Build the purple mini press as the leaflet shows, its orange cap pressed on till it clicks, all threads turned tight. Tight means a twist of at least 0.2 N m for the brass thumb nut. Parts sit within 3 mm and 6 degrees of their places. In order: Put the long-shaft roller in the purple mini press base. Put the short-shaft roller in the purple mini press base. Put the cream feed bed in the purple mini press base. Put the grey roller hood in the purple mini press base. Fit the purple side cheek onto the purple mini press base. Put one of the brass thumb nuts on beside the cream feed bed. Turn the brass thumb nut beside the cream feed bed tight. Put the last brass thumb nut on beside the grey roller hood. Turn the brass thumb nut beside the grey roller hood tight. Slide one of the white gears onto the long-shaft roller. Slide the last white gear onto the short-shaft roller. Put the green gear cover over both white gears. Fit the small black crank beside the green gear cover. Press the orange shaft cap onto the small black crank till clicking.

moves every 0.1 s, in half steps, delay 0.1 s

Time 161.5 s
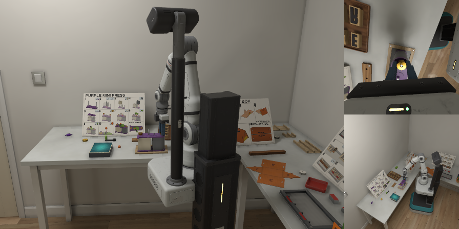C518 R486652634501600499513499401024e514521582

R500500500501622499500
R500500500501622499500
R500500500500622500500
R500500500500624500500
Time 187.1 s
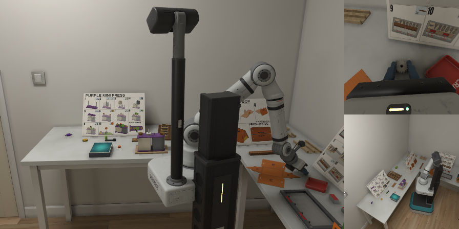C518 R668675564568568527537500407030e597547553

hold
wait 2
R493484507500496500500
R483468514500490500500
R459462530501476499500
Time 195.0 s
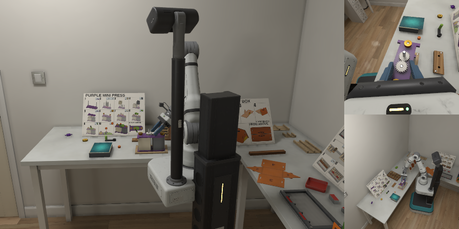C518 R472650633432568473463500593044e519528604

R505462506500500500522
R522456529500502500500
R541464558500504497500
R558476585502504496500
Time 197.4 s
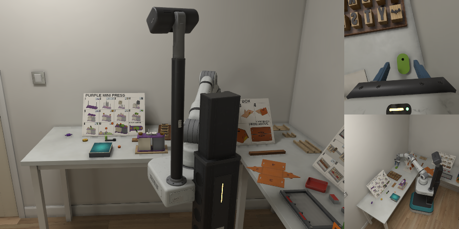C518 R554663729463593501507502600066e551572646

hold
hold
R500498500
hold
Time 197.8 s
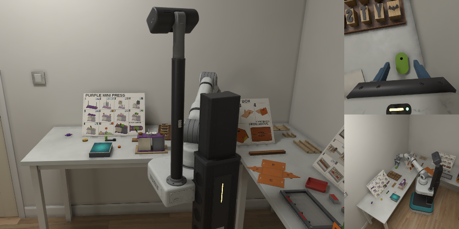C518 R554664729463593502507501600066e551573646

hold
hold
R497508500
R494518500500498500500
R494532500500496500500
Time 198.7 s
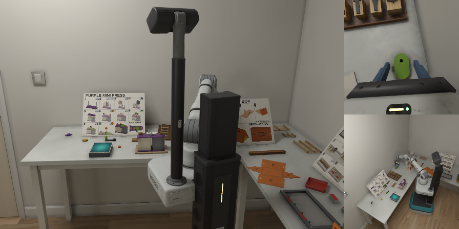C518 R552674729463593501505501600066e551577649

R500514500
hold
hold
R501498499500498500460
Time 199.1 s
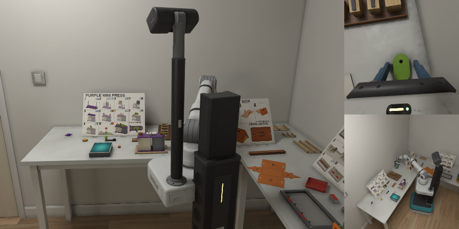C518 R552676729463593501505501600066e551578649

R501500499500498500460
R500500500500500500460
R500500500500500500460
R500498500500500500460
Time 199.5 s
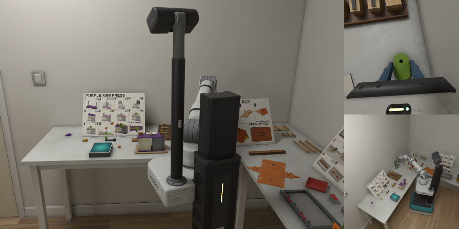C518 R552676729463593501505501600044e551578649

R500500500500500500490
R500498500500500500490
R500500500500500500490
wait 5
R499480499
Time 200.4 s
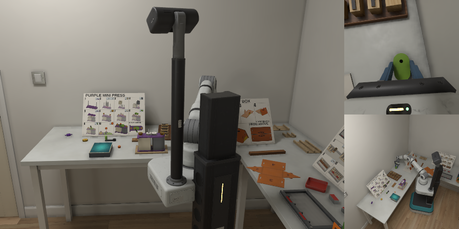C518 R552676729463593501505501600043e551579649

R495462494
R480448475501500501500
R460448455501498501500
R438448432501498501500
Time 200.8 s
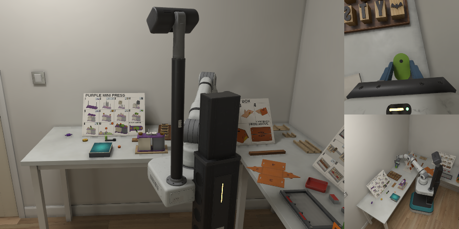C518 R548667725462593501504500600043e548568645

R422454417501498504500
R415460407
R414462405498496504500
R414464405
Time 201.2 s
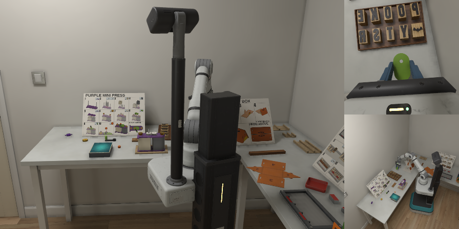C518 R532658706460592502503499600043e540549632

R414466405499496501500
R415466404
R415464404500496500500
R414466405
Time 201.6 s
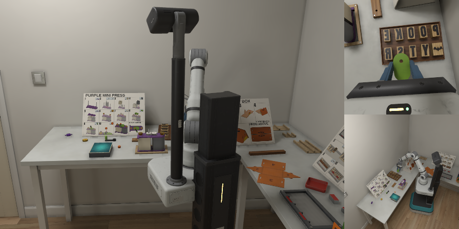C518 R514651687460592501501499600043e531535616

R414466405497496500500
R414466405
R416464406499498499500
R416464406500498500500
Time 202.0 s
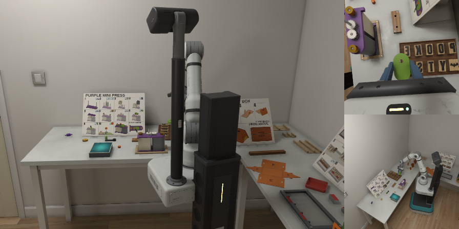C518 R496644667461592500499500600043e523526599

R416464406499496499500
R419466411
R426470419499498499500
R440482433499498499500
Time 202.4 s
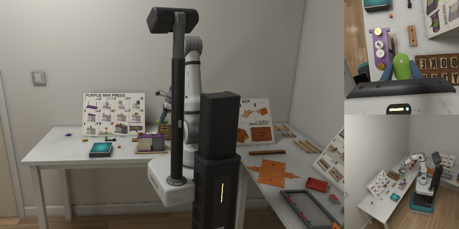C518 R480637648463593499497500600043e520520582

R453494448
R468506469
R483512485
hold
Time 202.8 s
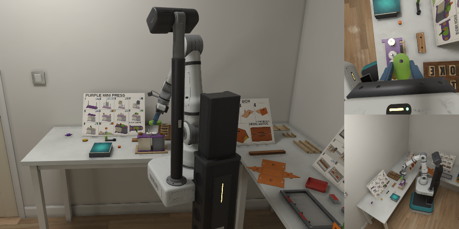C518 R473638641463593499497500600043e519520578

hold
R500500500
hold
R500500500
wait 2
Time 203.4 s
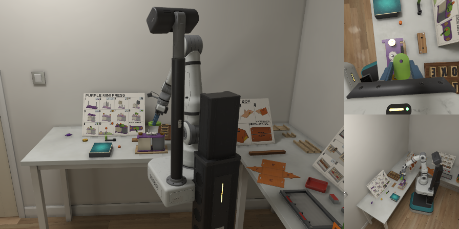C518 R473638641463593499497500600043e519520578

R495500491
R489502483
R483506470500498500500
R478510465
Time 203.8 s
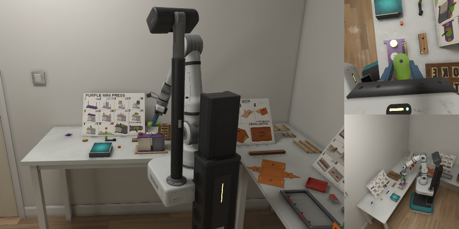C518 R471639637463593498496500600043e519520576

R482512473
R489512483
R495508491499500501500
hold
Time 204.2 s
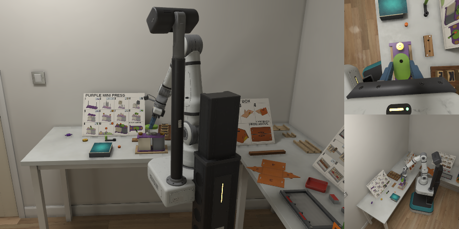C518 R468641633463593498496500600043e518520576

R500502497
hold
R500500500
hold
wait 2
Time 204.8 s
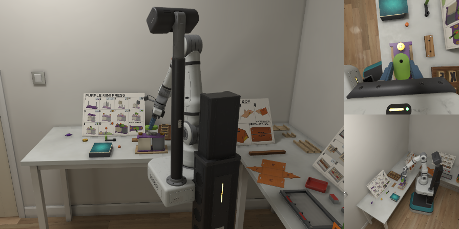C518 R468641633463593498496501600043e518520576

R500502500
R500506500
R500510500
R500512500
R500510500
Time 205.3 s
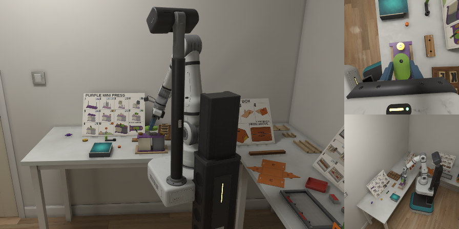C518 R468643633463593498496501600043e517520578

R500510500
R500510500
R500512500
R500510500
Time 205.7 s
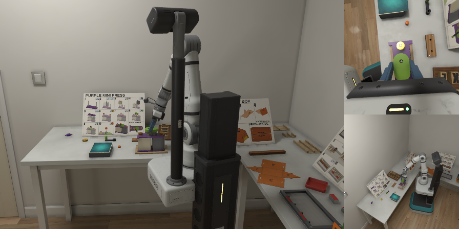C518 R468645633462593498496501600043e517520580

R500510500
R500510500
R500510500
R501510501
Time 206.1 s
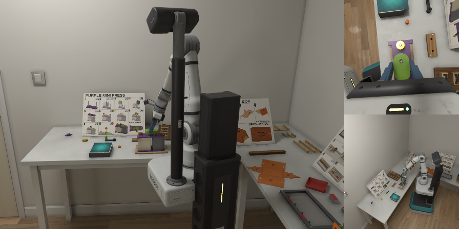C518 R468648633462593498496501600043e516521581

R501512499
R501512499
R500510500
R500510500
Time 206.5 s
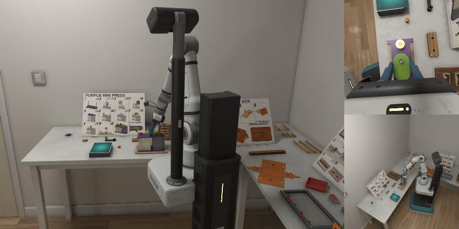C518 R468650633462593498496501600043e515521583

R500510500
R500508500
R500500500
hold
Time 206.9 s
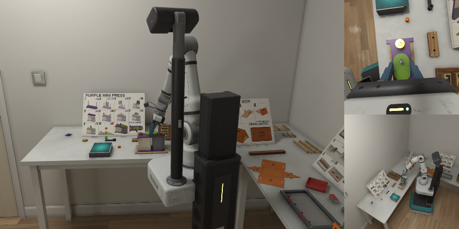C518 R468651633462593498496501600043e514522584

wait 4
R500500500500500500514
hold
hold
hold
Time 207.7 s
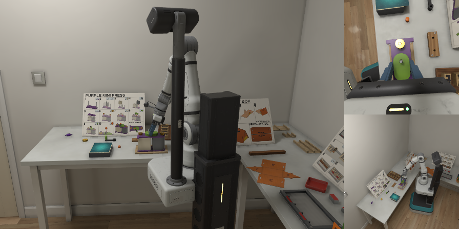C518 R468651633462593498496501600051e514522584

hold
hold
R500482500
R496466501500500500485
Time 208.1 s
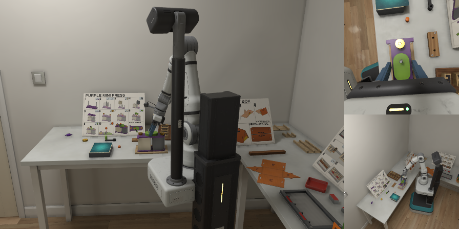C518 R468651633463593498496501600057e515521583

R480452508500502508500
R457450519499506517500
R434458532501510527500
R415472541502514534500
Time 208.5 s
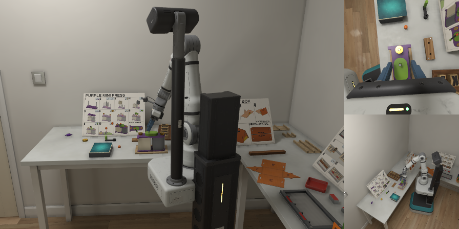C518 R462641635455590499499501600043e516520580

R406492552502518537500
R402508559502520534500
R403526561503520527500
R406538561505520523500
